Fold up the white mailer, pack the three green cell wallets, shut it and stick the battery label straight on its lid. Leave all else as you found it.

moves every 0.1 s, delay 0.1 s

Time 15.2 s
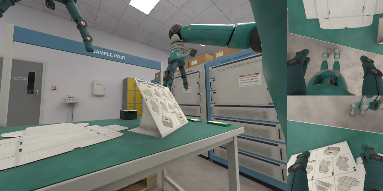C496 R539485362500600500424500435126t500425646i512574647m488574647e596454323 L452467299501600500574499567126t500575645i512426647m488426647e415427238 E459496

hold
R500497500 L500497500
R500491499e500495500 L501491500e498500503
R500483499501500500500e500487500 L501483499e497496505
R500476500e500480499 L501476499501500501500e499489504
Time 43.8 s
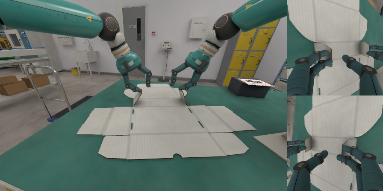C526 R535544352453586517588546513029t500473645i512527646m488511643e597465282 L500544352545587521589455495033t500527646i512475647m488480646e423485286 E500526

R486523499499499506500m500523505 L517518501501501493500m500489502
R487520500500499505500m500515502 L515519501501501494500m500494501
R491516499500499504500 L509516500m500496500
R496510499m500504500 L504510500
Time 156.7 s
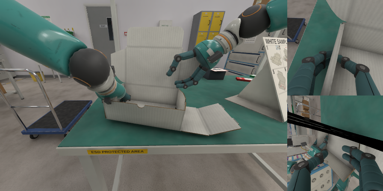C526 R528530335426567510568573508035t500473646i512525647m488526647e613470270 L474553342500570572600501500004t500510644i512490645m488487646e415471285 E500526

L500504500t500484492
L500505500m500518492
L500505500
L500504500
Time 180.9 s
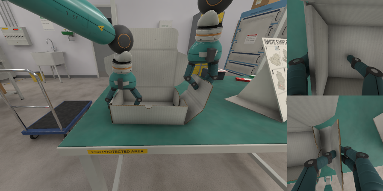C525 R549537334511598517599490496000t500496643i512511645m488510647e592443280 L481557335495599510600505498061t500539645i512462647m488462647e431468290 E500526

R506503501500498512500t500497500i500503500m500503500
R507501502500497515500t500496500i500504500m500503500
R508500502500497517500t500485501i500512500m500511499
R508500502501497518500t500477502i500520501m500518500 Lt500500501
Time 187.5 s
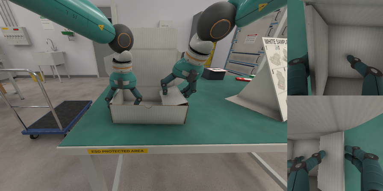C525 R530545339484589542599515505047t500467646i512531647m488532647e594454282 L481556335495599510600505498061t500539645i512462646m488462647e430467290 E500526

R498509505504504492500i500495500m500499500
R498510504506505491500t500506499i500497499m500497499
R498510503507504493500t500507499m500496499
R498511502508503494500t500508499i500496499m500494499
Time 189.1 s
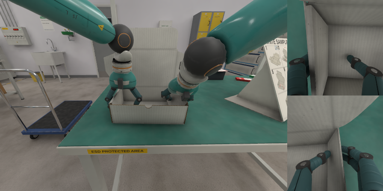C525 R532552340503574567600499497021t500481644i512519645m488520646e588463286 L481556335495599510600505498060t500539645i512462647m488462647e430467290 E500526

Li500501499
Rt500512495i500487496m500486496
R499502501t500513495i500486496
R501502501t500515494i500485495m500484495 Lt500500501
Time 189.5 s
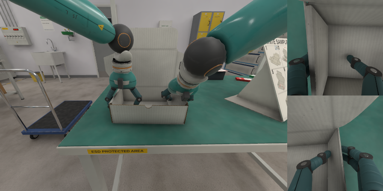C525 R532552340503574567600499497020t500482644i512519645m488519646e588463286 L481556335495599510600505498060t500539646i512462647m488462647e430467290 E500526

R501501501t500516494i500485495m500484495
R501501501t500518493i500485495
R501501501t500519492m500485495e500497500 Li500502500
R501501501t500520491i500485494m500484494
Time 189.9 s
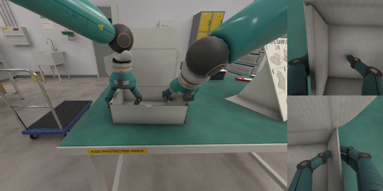C525 R533552340502575567600500497017t500482644i512516645m488516645e589462285 L482556335495599510600505498060t500539646i512462646m488462647e430467290 E500526

R501501501t500521490i500484494m500484494
hold
R501501501t500523489m500483493
Rt500524489i500483494m500483493
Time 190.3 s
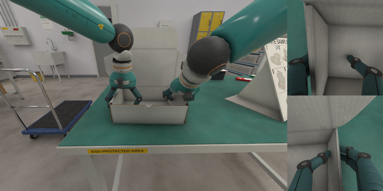C525 R533552340502575567600500497016t500482644i512515645m488515645e589462285 L481556335495599510600505498060t500539646i512462647m488462647e430467290 E500526

hold
Rt500526488i500482493m500482493
Rt500526487i500481492m500481492
R501503501501500500500t500522490i500485494m500484494
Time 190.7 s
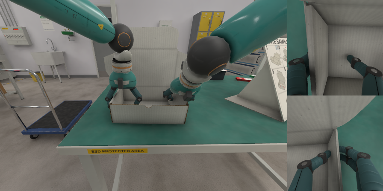C525 R533552340502575567600500497015t500482645i512514645m488515645e589462285 L481556335495599510600505498060t500539646i512462647m488462647e430467290 E500526

R502505501503500501500t500519492i500488495m500487495
R502507501504500501500t500516494i500490497m500490497
R502510501503500500500t500514494i500492497m500491497
R502512501t500513495i500493498m500493498
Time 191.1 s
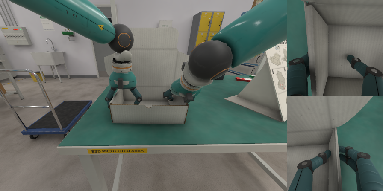C525 R533553340501571570600500498015t500482645i512514645m488514645e589465285 L481556336495599510600505498061t500539646i512462647m488462647e431467290 E500526

R502514501500501500500t500512496i500494498
R502515501500501500500t500510497m500494499 Lt500499501
R502516501500500500500t500507498
R502515500t500505498 Li500501500
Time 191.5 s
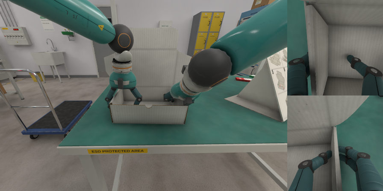C525 R533555340502569572600500497010t500486643i512513645m488514645e589467286 L481556336495599510600505498060t500539645i512462647m488462647e430468290 E500526

R502513500
Ri500496499m500495498
hold
Rt500506498i500495499m500494498
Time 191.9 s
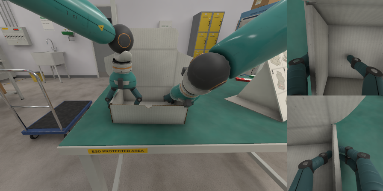C525 R533556340502570571600500497010t500486643i512513645m488514645e589468286 L482556336495599510600505498060t500539645i512462647m488462647e431468290 E500526

hold
hold
Rt500514495i500488496m500488496
Rt500523488i500481491m500480491
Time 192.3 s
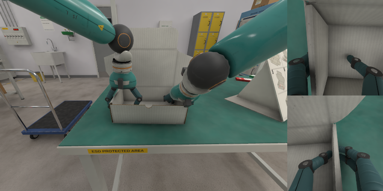C525 R533556340502570571600500497009t500487643i512513645m488514645e589467286 L482556336495599510600505498060t500539645i512462647m488462647e430468290 E500526

R502510500t500524487i500480491m500479491
R501508500t500523487i500480491m500479491
R501507500i500480491
R501505500
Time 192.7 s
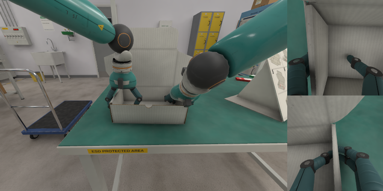C525 R534556340503571571600499496003t500491642i512511644m488511645e589467286 L482556336495599510600505498060t500539645i512462647m488462647e430467290 E500526

R501504500
R500503500
R500502500
R500501500
Lt500499502
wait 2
R500503501t500520488i500483492m500482491
R500504502t500515492i500487494m500486494
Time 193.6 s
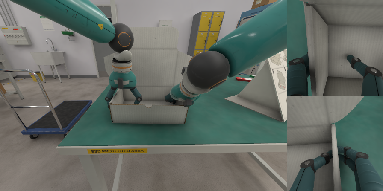C525 R534556340503570571600499496003t500490643i512510645m488511645e589467286 L481556335495599510600505498060t500539646i512462647m488462647e430467290 E500526

R501506502502499501500t500509496i500491497m500491497 Lt500499501
R501507502503499501500t500506497i500494498m500493497
R501509502504498501500t500505498i500495498m500495498
R501511502504498501500t500503499i500496499m500496499 L495518498
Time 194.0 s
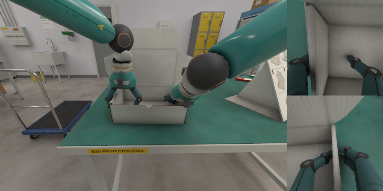C525 R534556340503569572600499496005t500489643i512512645m488512645e589468286 L481556336495599510600505498061t500539646i512462647m488462647e431467290 E500526

R501513502504499501500t500502499i500497499m500496499
R501515502t500501499m500496499
R502516502505498500500t500501500i500497499m500496499
R502517501m500497499
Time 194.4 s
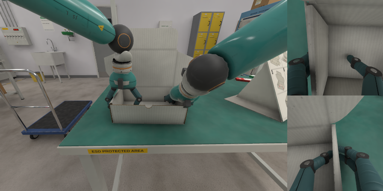C525 R533557340503569572600500496006t500489643i512512646m488513646e589469286 L481556336495599510600505498060t500539646i512462647m488462647e431468290 E500526

R502518501t500500501i500497499
Ri500497499 L495518498t500499501
hold
Ri500497499
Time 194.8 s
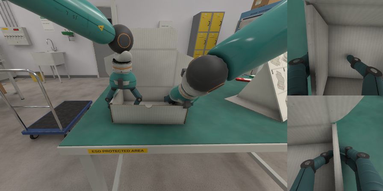C525 R533557340503569572600500496007t500489644i512513646m488514646e589469286 L482556336495599510600505498060t500539646i512462647m488462647e430468290 E500526

L495517498t500499501
Lt500501501i500499500m500499500
R502510501504499500500t500495500i500502500m500501500e499507500 L496514498499500504500t500507501i500493500m500493500
R501503501501500500500t500481502i500516502m500515502 L498509497499500501500t500509501i500491500
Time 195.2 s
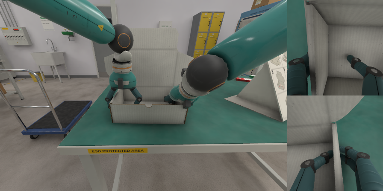C525 R533557340503570571600499496009t500488644i512514646m488514646e588468286 L481556336496599510600504498062t500540645i512460647m488460647e430468290 E500526

R500500502501500500500t500469502i500528501m500528501 L499506497t500510501i500494500
R500498502t500470501i500528500m500528500 L500505497499501503500t500510501
R500497501 L501503497t500510500
R501497500 L501500498t500508500
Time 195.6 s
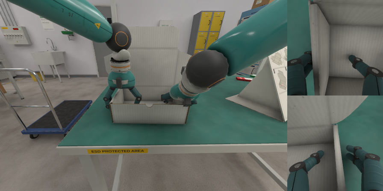C526 R533555340503570571600499496068t500456646i512542647m488541647e588466286 L481556334496600509600504498075t500547646i512455647m488455647e429467289 E500526

R500490500498499501500 L500491498501500500500
R500481500493499502500m500502500 L499479497502500498500t500499500
R500470499488498503500m500501500e509464492 L497467494503501496500t500496500
R501463497484497504500e510456488 L495458492504501494500t500495500
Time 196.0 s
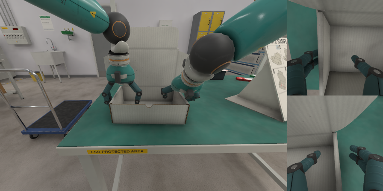C526 R534547340501576565600501497074t500454646i512545646m488545647e591457283 L481547333499599512600501497078t500550646i512455647m488455647e424461288 E500526

R505459487479497506500e516455482 L484453488505500492500
R509460473475497507500e527468477 L470454482506499491500
R513463462474502507500e530479476 L463460476504490493500
R518465456476511507500e526481476 L463465473500476496500
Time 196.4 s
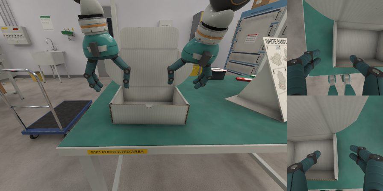C526 R537529330492592538599510497074t500453646i512545646m488545647e601442274 L470526326509597521599490502075t500547646i512455647m488455647e404447277 E500526

R520470459481522505500 L467473472497466500500
R520478465487531501500 L472481472495461502500e487480483
R519482471491535498500 L475484474494460503500e494481487
R519484473492536497500 L475485475493460503500
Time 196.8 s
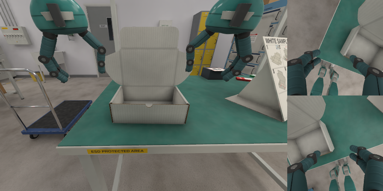C526 R546517314499598521589510456074t500453646i512545646m488545647e607434266 L458515314498598519584491553075t500547646i512455647m488455647e396438268 E500526

R518486475493534497500 L477487476493462503500
R516487479494530497500 L479487479494465503500
R513490483495524498500 L483490483495472502500
R510493487496518499500 L488493487497479502500
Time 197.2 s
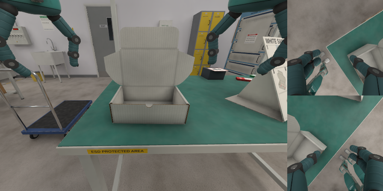C526 R553510305510599511561503421074t500453646i512545646m488545647e609430262 L449509304489599507548499588075t500546646i512455647m488455647e393435264 E500526

R506496492497511499500 L493496492498488501500
L497499497499495501500
L499501500499499500500
hold
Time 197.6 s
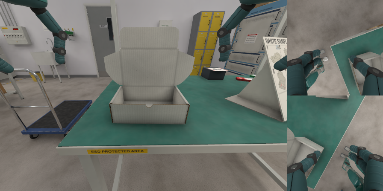C526 R554509303511599507553500415074t500453646i512545646m488545647e610430261 L447508302487599504537501593075t500546646i512455647m488455647e392434263 E500526

hold
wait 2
R500501499 L500502499
Re499497499
L500501499
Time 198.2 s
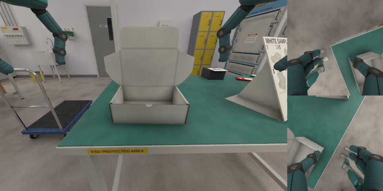C526 R554509302512599507553500415074t500453646i512545646m488545647e610430261 L447509302487599504537501593075t500546646i512455647m488455647e392434262 E500526

hold
hold
hold
hold
B500498500
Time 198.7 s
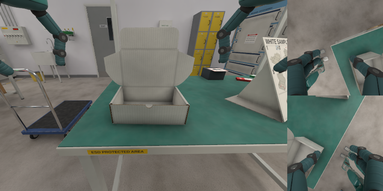C526 R554510302511599507553500415074t500453646i512545646m488545647e609429261 L447509301487599504537501593075t500546646i512455647m488455647e392434262 E500526

B500496500
R501501500 B500495500
B500494500
L500501500 B500493500
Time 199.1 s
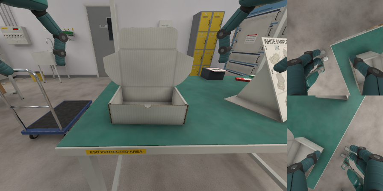C526 R554510302511599507553500415074t500453646i512545646m488545647e610429261 L447509301487599504537501593075t500547646i512455647m488455647e392434262 E500526

B500492500
B500490499
B501489499
B501487499
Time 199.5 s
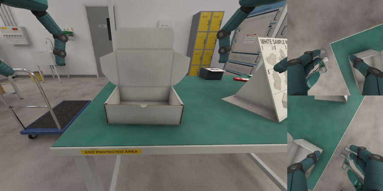C526 R554510302512599507553500415074t500453646i512545646m488545647e610429261 L447509301487599504537501593075t500547646i512455647m488455647e393434263 E500526

B500486500
B500485500
B500484500
B500482499
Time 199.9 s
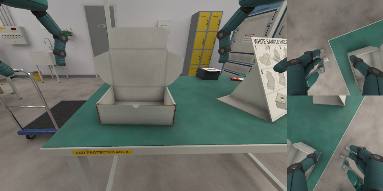C526 R554510302511599507553500415074t500453646i512545646m488545647e610429261 L447509301487599504537501593075t500547646i512455647m488455647e393434263 E500526

B501481499
B501480499
B501479499
B500477499
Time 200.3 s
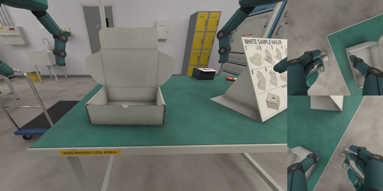C526 R554510302511599507553500415074t500453646i512545646m488545647e611429261 L447509301487599504537501593075t500547646i512455647m488455647e393434262 E500526

B500476499
B500475499
B501474499
B501473500
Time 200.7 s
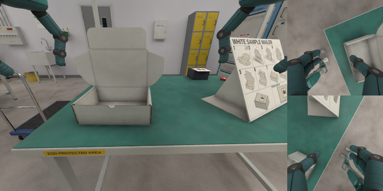C526 R554510302511599507553500415074t500453646i512545646m488545647e611429261 L447509301487599504537501593075t500547646i512455647m488455647e393434263 E500526

B501472499
B501471499
B500470499
B500469499
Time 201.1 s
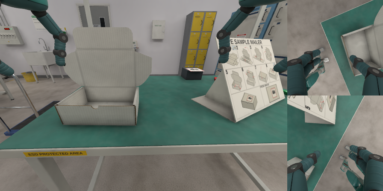C526 R554510302511599507553500415074t500453646i512545646m488545647e611429261 L447509301487599504537501593075t500546646i512455647m488455647e394434262 E500526

B501468499
B501468499
B501467499
B501466499
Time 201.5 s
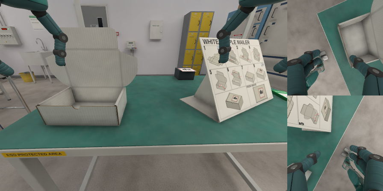C526 R554510302511599507553500415074t500453646i512545646m488545647e611429261 L447509301487599504537501593075t500547646i512455647m488455647e394434262 E500526

B501465499
B500464498
B500463498
B501462499
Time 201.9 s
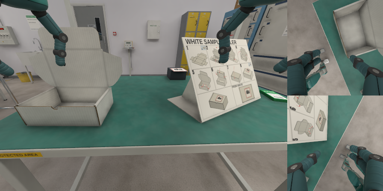C526 R554510302511599507553500415074t500453646i512545646m488545647e611429261 L447509301487599504537501593075t500547646i512455647m488455647e394434262 E500526

B501462499
B501462499
B501461498
B501461498
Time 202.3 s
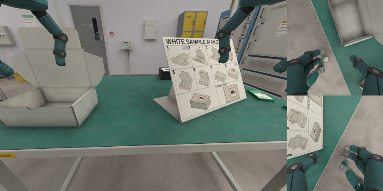C526 R554510302511599507553500415074t500453646i512545646m488545647e612429261 L447509301487599504537501593075t500547646i512455647m488455647e394434263 E500526

B501460499
B501460499
B501460499
B501459498
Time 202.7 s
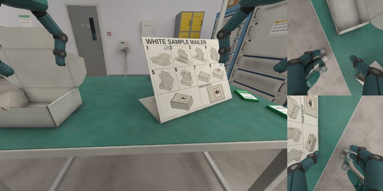C526 R554510302511599507553500415074t500453646i512545646m488545647e611429261 L447509301487599504537501593075t500547646i512455647m488455647e394434263 E500526

B501459498
B501459499
B501458499
B501458499
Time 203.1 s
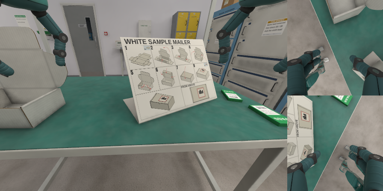C526 R554510302511599507553500415074t500453646i512545646m488545647e612430261 L447509301487599504537501593075t500546646i512455647m488455647e394434263 E500526

B500458498
B500458498
B501458498
B501459499
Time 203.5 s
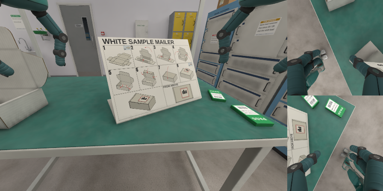C526 R554510302511599507553500415074t500453646i512545646m488545647e612430261 L447509301487599504537501593075t500546646i512455647m488455647e394434263 E500526

B501459499
B501458499
B501458498
B501459498
